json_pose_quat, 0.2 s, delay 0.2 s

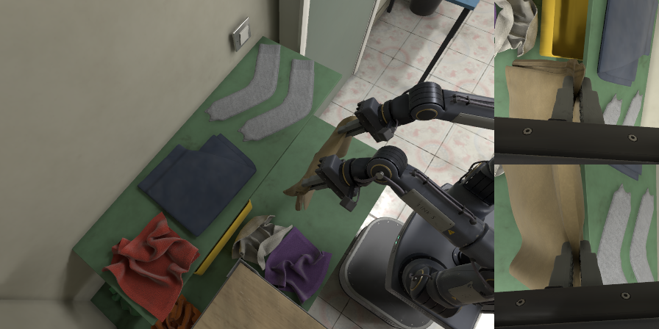R 508 13 1246, 61 34 -72, 77 -1 64, 7. L 508 204 1246, 61 34 -72, 77 -1 64, 7. Base. Camera 406 490 2070, 30 -27 -91, -81 -58 -10
{"right": {"position": [0.508, 0.013, 1.246], "rotation": [0.122, 0.615, 0.694, 0.354], "gripper": 0.007}, "left": {"position": [0.508, 0.204, 1.246], "rotation": [0.124, 0.616, 0.694, 0.352], "gripper": 0.007}, "base": [0.000, 0.000, 0.000]}

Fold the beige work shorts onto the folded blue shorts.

{"right": {"rotation": [0.123, 0.615, 0.694, 0.354], "gripper": 0.005}, "left": {"rotation": [0.124, 0.615, 0.694, 0.353], "gripper": 0.004}}
